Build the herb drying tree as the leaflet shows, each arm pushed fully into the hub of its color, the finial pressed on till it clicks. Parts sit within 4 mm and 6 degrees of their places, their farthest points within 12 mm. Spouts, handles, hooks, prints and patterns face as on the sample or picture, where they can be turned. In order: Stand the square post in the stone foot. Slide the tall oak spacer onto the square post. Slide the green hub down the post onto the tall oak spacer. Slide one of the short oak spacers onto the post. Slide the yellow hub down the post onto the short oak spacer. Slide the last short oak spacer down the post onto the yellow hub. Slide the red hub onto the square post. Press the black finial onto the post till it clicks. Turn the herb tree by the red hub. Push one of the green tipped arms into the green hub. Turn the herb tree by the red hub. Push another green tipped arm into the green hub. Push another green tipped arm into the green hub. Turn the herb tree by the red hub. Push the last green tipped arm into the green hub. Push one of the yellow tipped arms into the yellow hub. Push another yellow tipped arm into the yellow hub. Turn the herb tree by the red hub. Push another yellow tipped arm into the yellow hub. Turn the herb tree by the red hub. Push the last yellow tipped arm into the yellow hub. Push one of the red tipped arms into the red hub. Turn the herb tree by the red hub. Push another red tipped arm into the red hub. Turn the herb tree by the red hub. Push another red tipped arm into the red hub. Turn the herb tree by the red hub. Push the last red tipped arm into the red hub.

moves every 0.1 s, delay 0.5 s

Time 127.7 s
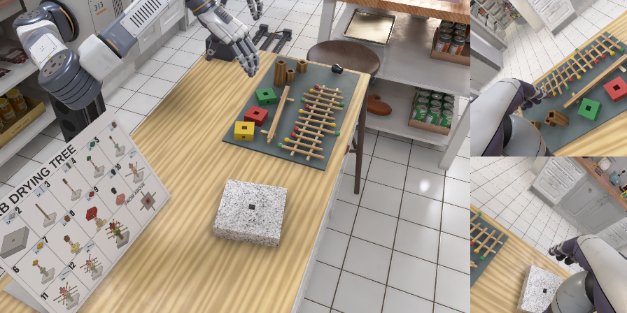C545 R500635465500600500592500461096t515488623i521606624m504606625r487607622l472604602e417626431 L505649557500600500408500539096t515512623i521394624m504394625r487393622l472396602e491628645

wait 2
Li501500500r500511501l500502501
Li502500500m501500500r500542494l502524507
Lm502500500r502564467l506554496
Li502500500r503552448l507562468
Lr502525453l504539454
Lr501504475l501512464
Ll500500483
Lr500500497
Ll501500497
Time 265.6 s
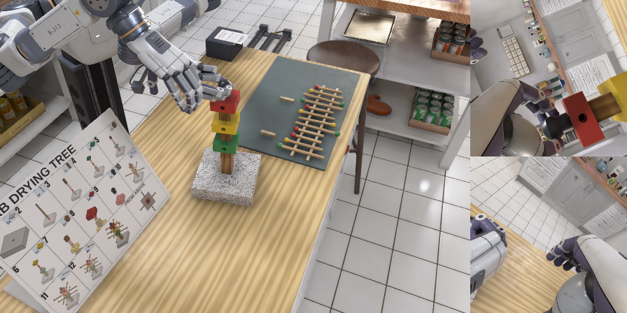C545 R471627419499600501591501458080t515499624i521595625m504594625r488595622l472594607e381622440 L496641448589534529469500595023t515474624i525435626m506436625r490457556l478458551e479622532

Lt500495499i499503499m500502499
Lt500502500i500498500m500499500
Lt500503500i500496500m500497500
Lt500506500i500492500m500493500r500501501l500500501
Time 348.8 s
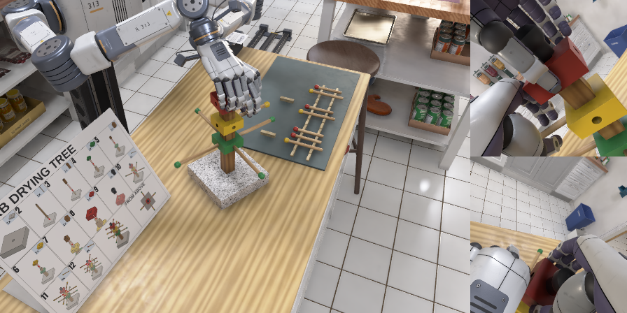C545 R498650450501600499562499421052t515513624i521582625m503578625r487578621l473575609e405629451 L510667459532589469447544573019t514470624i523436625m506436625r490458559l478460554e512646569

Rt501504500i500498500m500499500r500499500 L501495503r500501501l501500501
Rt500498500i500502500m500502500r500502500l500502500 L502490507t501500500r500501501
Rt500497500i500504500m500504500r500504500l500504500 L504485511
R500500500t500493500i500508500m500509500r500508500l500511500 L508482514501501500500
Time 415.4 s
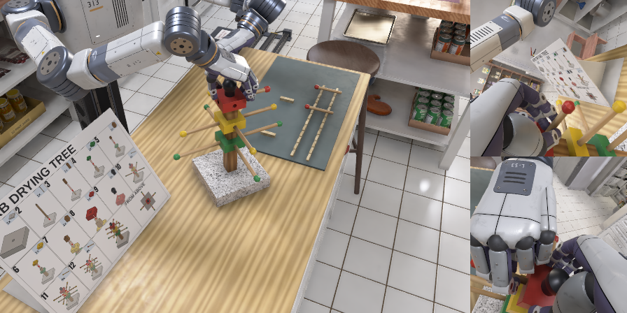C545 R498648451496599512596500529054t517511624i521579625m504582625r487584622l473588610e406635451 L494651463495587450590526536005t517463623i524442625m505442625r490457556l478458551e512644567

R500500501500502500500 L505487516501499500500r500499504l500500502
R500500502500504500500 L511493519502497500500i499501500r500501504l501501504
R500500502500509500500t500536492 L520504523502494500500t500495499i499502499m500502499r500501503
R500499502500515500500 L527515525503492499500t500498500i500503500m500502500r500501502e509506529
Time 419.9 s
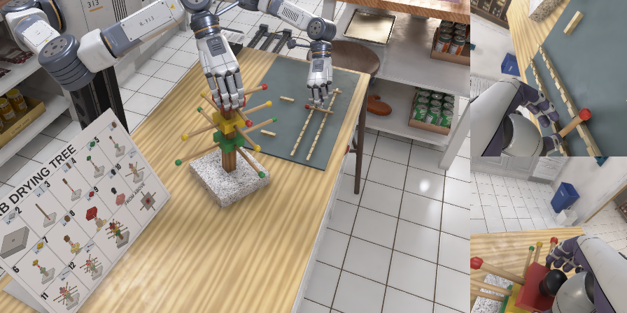C545 R499646450509600503538500408074t515502624i521591625m504591626r487592622l472592608e409628454 L571708522531594487539500592014t515468624i524438625m506438625r490460566l479461559e516658611

R500500500500485500500
R500500500500489500500 Lt500495500i500506500m500505500
Lt500495500i500506500m500506500
L500500500t500499499i500502499m500501499
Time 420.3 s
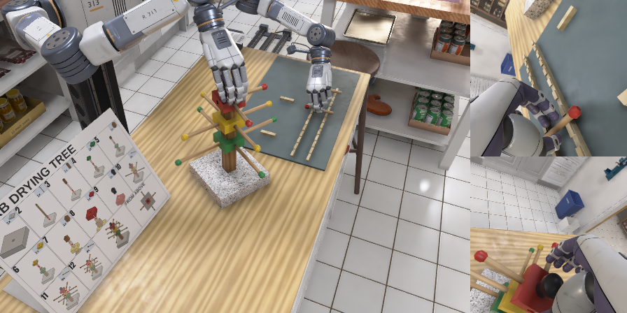C545 R499643451500600500551500414074t515502624i521591625m504591626r487592622l472592608e410626455 L571713522530594487539501592014t515468624i524438625m506438625r490460566l479461559e516660610

Lt501490496i499505497m500505497r500500499l500500499
Lt502480492i497509496m500508495r500500497l501500497
Lt503475489i497512495m499512494
R500500500500498500500 L500499500t503479492i498510496m499510495r500500497
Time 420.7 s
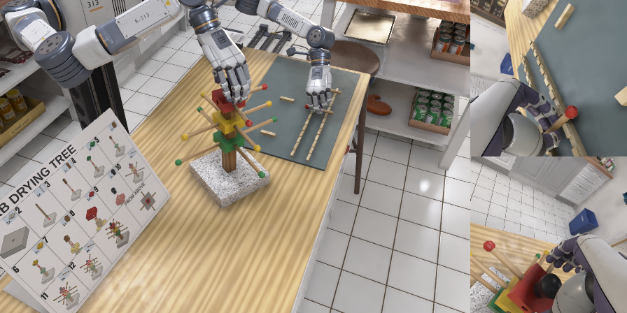C545 R499643450500600500567500426074t515502624i521591625m504591626r487592622l472592608e407627452 L571714522530594487539501592006t515464625i524443626m506443626r490460566l479461559e516661610

R500500500500495500500 L500496500t502484494i499508497m499508496r500500497l501499498
R500500500500489500500e493500495 L500491500l501499498
R500500500500482500500 L499486499r500500497l500500498
R499500501500475500500 L494481497500501500500r500500497l500500498
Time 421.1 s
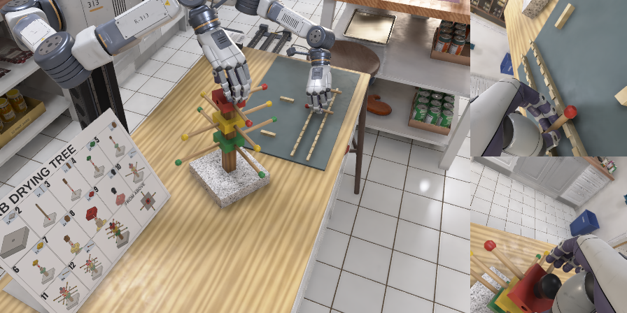C545 R499643450500600500567500426074t515502624i521591625m504591626r487592622l472592608e407627452 L571714522530594487539500592003t515462624i523444625m507444625r490460564l479461557e516661610

R499501500501470500500 L487477493499503501500
R499501500501467500500 L479473488498505501500r500499497l500499498
R499500500500466500500 L470472482497507501500
R499500501500466500500 L462472479497508501500e502491503
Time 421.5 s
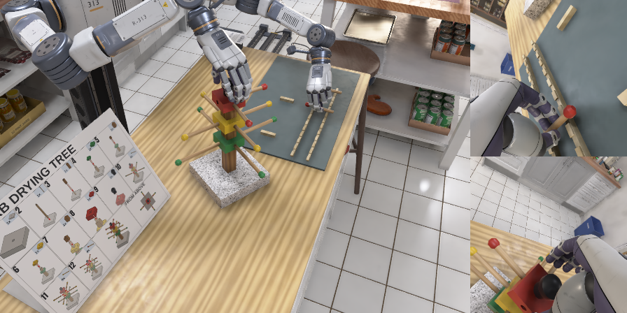C545 R499643451500600500577500436074t515502624i521591625m504591626r487592622l472592608e405627451 L571711522530594487539501592004t515463624i524444625m506444625r491460561l479460555e516660610

R499500500500466500500 L458472477496509502500i498508497r499499499l500499499e502491501
R500500500501468500500 L457471476496509502500
R500502501502472500500 L456472475496509502500t503484494r499499499
R499505501503477500500 L457472475496509502500r500498499
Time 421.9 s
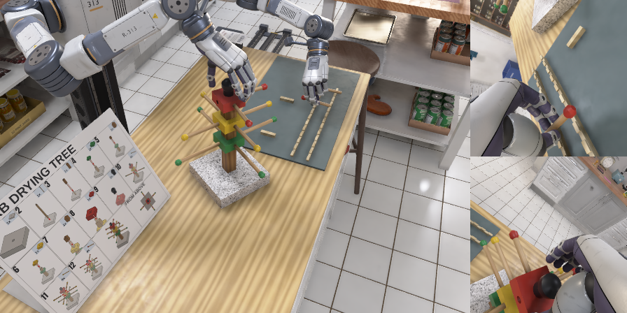C545 R499643451499600500597501474074t515502624i521591625m504591626r487592622l472592608e402631448 L563701517528594483544503590004t515463624i524444625m506444625r491459557l479460552e517657612

R498507501505480501500 L457472476496510502500
R498508501507484502500t500505500i500495500m500495500r500495500l500495501 L455471475496510502500
R498509501507488503500 L456471475497510502500e503492482
R498508501506493502500t500505500m500495500l500495500 L456472475497509502500
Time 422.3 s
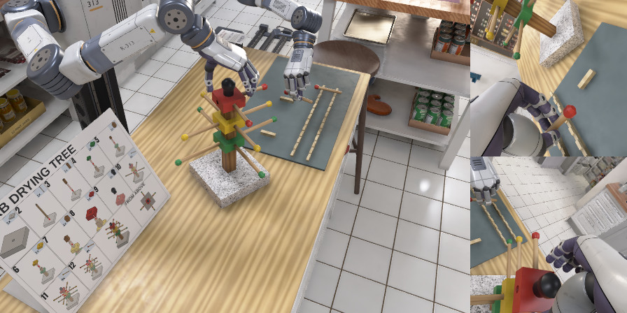C545 R498643451499600501599501517074t515502624i521591625m504591626r487592622l472592608e404633449 L546690508524594475555508583004t515463624i524444625m506444625r490458556l478459551e517654612

R499505501504496502500t500505500i500495500m500495500r500495500l500500499 L457472475496509502500
Rt500505500m500495500r500495500l499502499 L456471475496509502500
Rt499500500i500495500m500495500r500495500l499503498 L457471475496510502500
R500501500i500495500m500495500r500501500l499503498 L456472475496510502500e499493473
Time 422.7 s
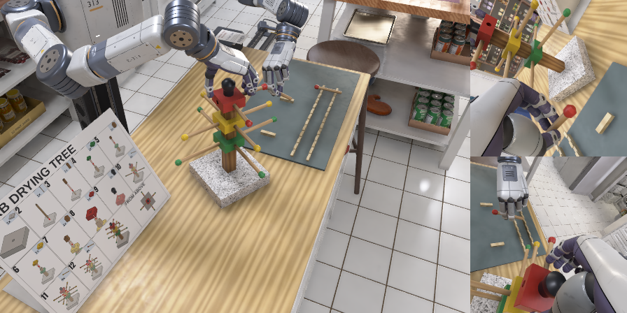C545 R497646452496600509592500539067t515506624i521587625m504588626r487588622l473586610e407634452 L529679498518593468565514575004t515463624i524444625m506444625r490457556l478459551e518653606

Ri500495500m500495500l499504498 L457472475496509502500e498492471
Rt500501500i500495500m500494500l499508498 L458472475496509502500e497491470
Ri500495500m500500499 L459473475496509502500e496491469
Ri500499500m501499499 L466476476496508502500e495491470
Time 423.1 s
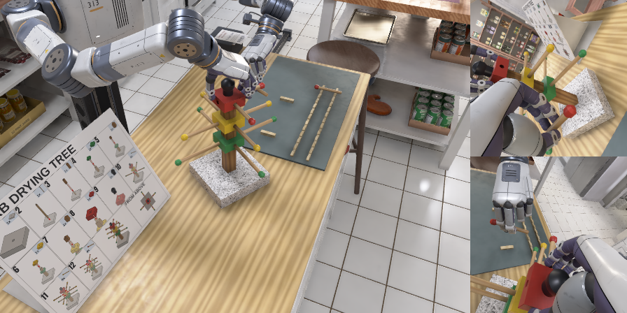C545 R497648452494599512591500542060t516508624i521582625m504583626r488585622l473582611e409634453 L511667488511591461574519565004t515463624i524444625m506444625r490457556l478459551e518651597

Rt501515500i500495499m501496499r500499500 L474481478497506501500
Rt501529497i500488498m501492499r500497500 L485488483498504501500
Rt502538493i499482496m500489498r500495500l500499500 L493493489
Rt502535493m500488497 L499497494
